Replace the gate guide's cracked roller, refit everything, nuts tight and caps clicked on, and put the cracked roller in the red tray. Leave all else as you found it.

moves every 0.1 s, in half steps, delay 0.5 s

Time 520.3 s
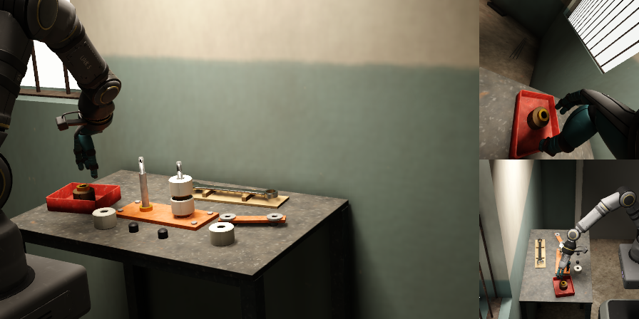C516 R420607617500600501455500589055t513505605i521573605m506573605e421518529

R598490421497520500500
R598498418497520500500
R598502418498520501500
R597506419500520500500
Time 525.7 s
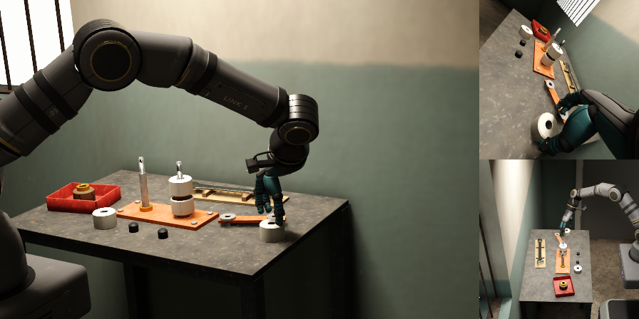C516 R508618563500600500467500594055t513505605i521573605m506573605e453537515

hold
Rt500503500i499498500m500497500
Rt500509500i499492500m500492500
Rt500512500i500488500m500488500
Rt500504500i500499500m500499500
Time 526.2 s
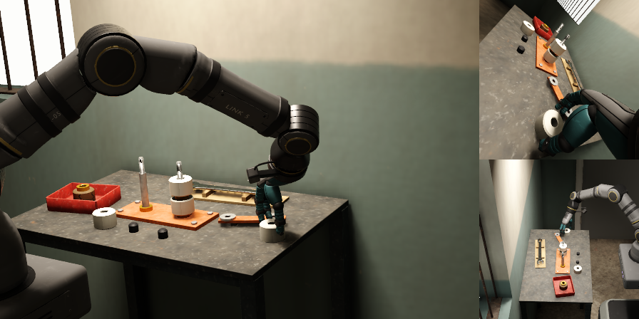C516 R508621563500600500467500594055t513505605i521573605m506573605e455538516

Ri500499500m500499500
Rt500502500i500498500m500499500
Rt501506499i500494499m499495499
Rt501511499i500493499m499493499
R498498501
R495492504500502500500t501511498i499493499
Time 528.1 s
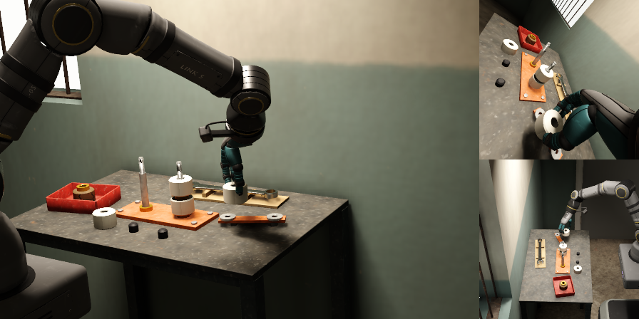C516 R491605575501600500477500597037t512514604i520564605m505564605e439523516

R412466562500514500500
R409490565500514500500
R409514565500514500500
R412524562501514502500
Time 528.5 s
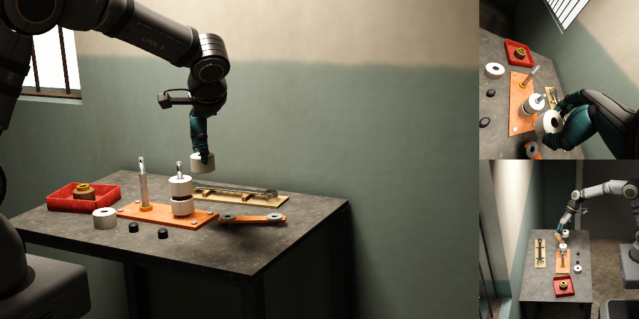C516 R477592584500600499485501599037t512514604i520564605m505564605e426515516

R427526549501512502500
R447520536501510502500
R470512520
hold
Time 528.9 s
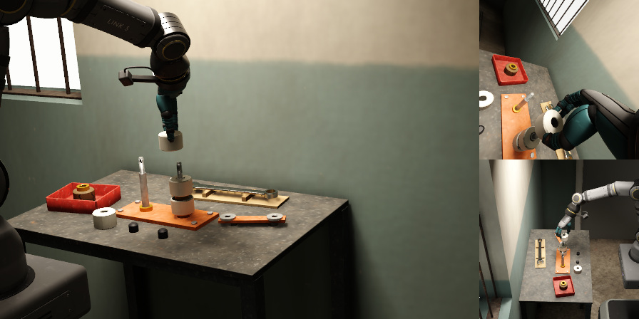C516 R462586594500600499493501600037t512514604i520564605m505564605e417512515

hold
hold
hold
R503502500
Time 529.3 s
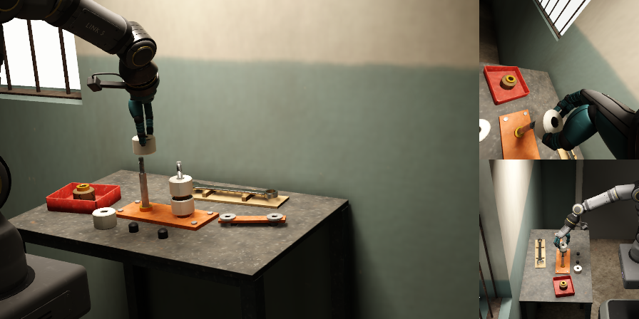C516 R448590604499600500501500600037t512514604i520564605m505564605e414512516

R503506500
R502514499
R502520499499500498500
R502534499
R502548499
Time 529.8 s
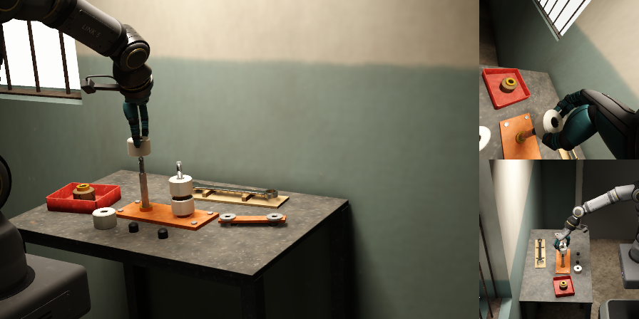C516 R447590604499600500501500600037t512514604i520564605m505564605e414512516

R500562500
R501570502
R500574500
R502576499
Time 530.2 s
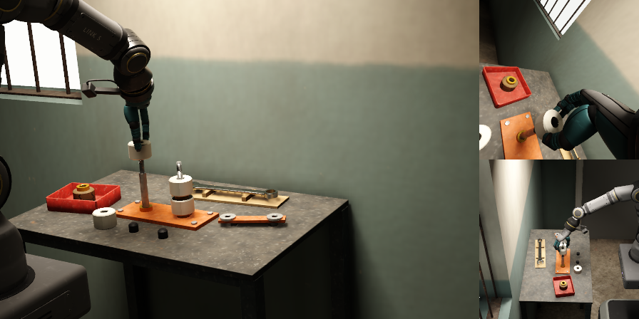C516 R448593604500600500501500600037t512514604i520564605m505564605e414512517

R502572499
R502564499
R502546499
R500530500
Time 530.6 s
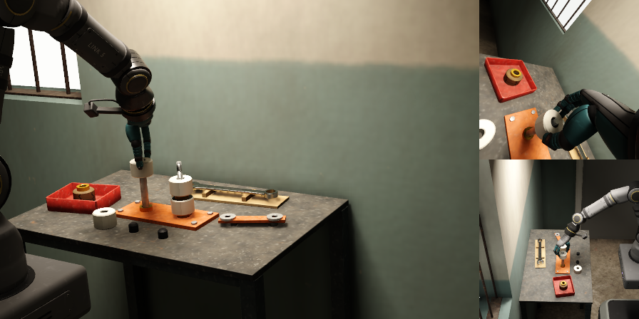C516 R447603604500600499501501600037t512514604i520564605m505564605e418514520

R500514500
hold
hold
hold
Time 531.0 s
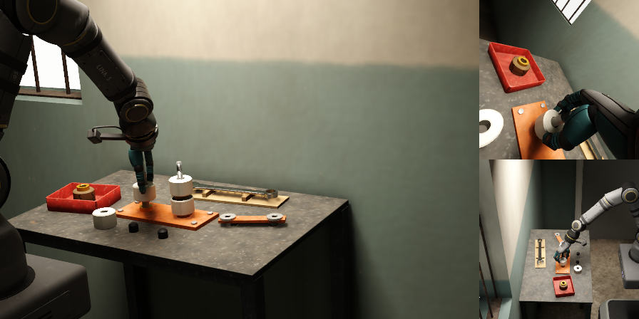C516 R448614604500600499501501600037t512514604i520564605m505564605e424517523

Rt500506499i499497499m500497499
Rt500499500i500499500m500499500
Ri500501500m500501500
Rt500499500i500502500m500502500
Rt500498500i500503500m500503500
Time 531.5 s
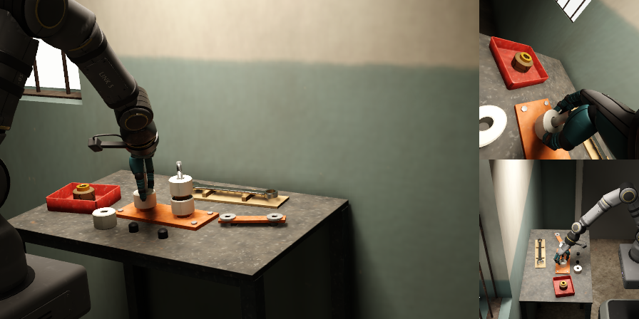C516 R448617604500600499501501600037t512514604i520564605m505564605e427518524

Rt500497500i500503500m500503500
Rt500493500i500507500m500508500
hold
Ri500505500
hold
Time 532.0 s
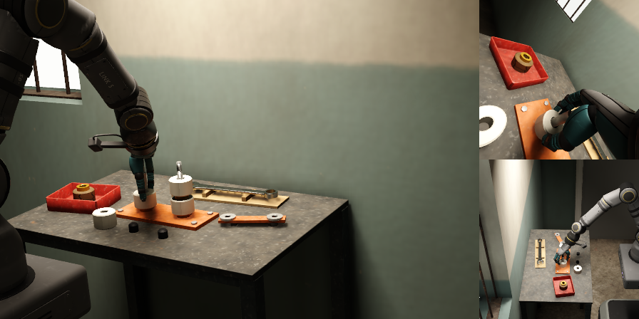C516 R448617604500600499501501600041t512512604i520566605m505565605e426518524

hold
Rt501500500
hold
hold
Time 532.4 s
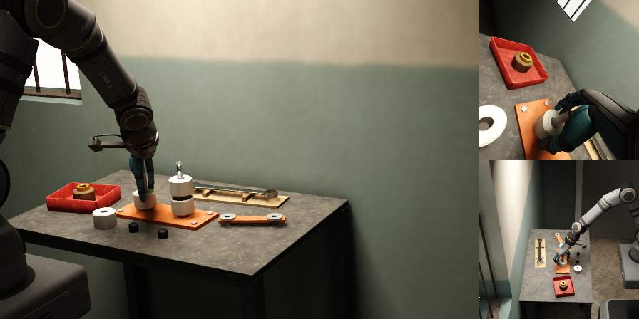C516 R448617604500600499501501600052t512507604i520571605m505571605e426518524

R503496500
R503490500
R501478502
R500462500
R500450500
R500440500
R502438499
R500436500
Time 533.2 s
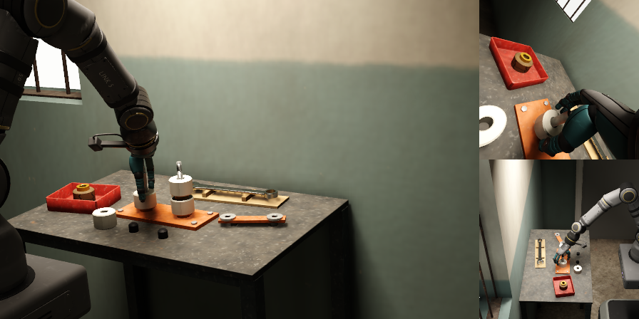C516 R448617604500600499501501600056t513505604i520573605m505573605e426518524

R500438500
R495442504
R484456509500498500500
R465476520500494500500
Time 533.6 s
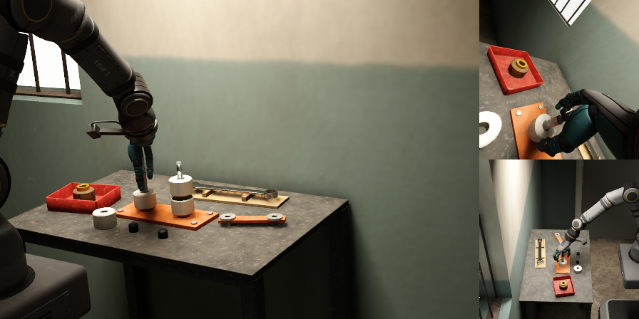C516 R448610604500600499501501600056t513505604i520573605m505573605e422516522

R440500534500490500500
R419522545500488500500
R405536553501486502500
R399544555501486502500
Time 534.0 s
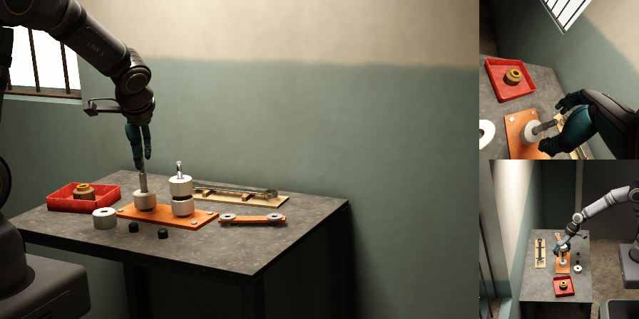C516 R447599604500600499501501600056t513505604i520573605m505573605e417513519

R399546555501484502500
R403544554500486500500
R415538547502486499500
R434528536502490499500
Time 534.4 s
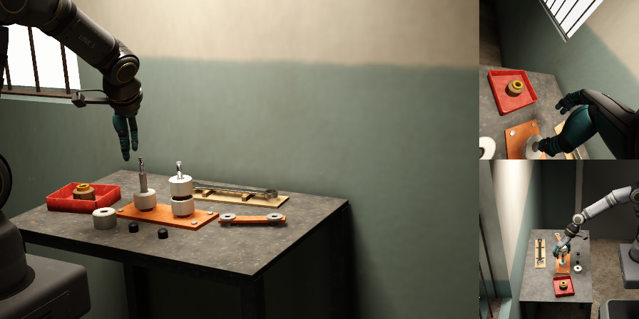C516 R439597609500600499497501600056t513505604i520573605m505573605e415513520

R457518522
R478508511
hold
hold
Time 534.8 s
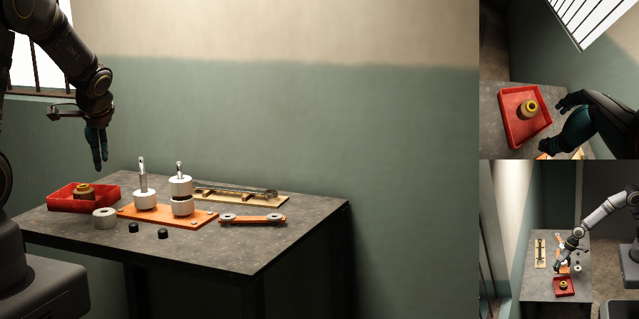C516 R423605617500600499489501599056t513505604i520573605m505573605e415516527

hold
R502510499
R502522499
R502536499
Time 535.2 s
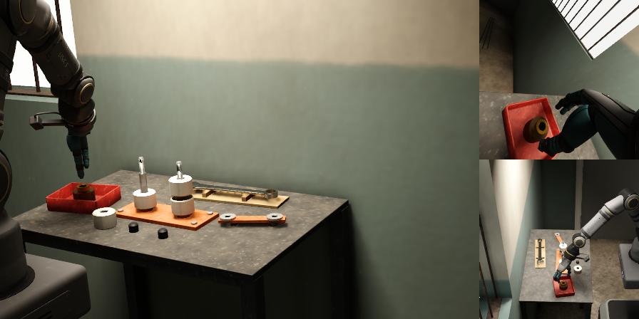C516 R414609622501600500484500599056t513505604i520573605m505573605e414518532

R502544499
R502540499
R502530499
hold
hold
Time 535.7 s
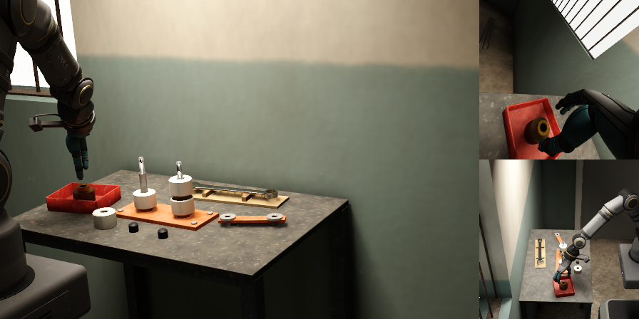C516 R413610622501600500484500599056t513505604i520573605m505573605e414518533

hold
hold
Rt500506500i500494500m500494500
Rt500512500i500489500m500489500
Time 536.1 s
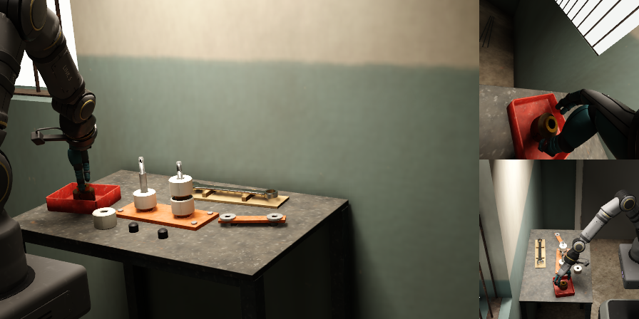C516 R413617622500600500484500599056t513505604i520573605m505573605e417520536

Rt500512500i500488500m500488500
Rt500511500i500488500m500488500
Rt500510500i500488500m500488500
Rt500510500i500495500m500495500
Rt500503500i500494500m500501500
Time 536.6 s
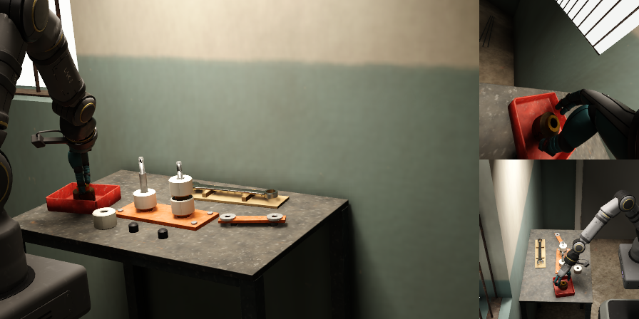C516 R413617622501600500484500599051t513507604i520571605m505571605e417521536

Rt500500499i500498499m500499499
Rt500503499i499495499m500496499
Rt501506499m500494499
Rt501504499i499498499m500497499
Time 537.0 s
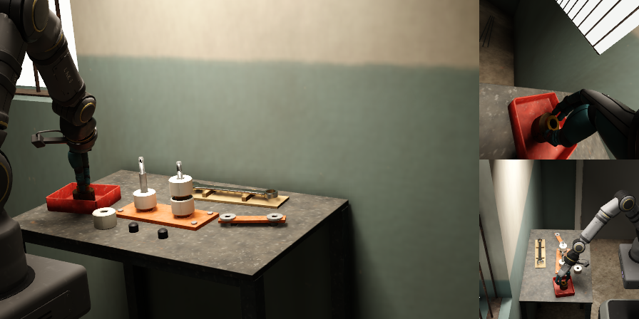C516 R413617622501600500484500599023t513520605i520556606m505557606e417521536

Rt501505499
R503498500i500498499
R503494500
R504490499t500506499i500497500m500498500
